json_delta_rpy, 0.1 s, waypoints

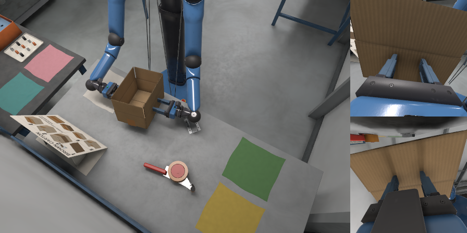R 521 -42 129, -5 100 0, -98 -5 -19, 59. L 511 169 130, 5 -100 0, -98 -5 -19, 60. Base. Camera 1005 551 1239, -38 -21 -90, -39 92 -5

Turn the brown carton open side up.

{"right": {"position": {"x": -0.6, "y": 5.6, "z": -9.2}, "rotation": {"roll": -0.4, "pitch": 3.9, "yaw": -0.3}}, "left": {"position": {"x": 0.7, "y": -5.6, "z": -10.3}, "rotation": {"roll": -0.3, "pitch": 3.9, "yaw": -0.3}}, "base": {"forward": -0.3, "left": -0.2, "turn_left": 0.0}}
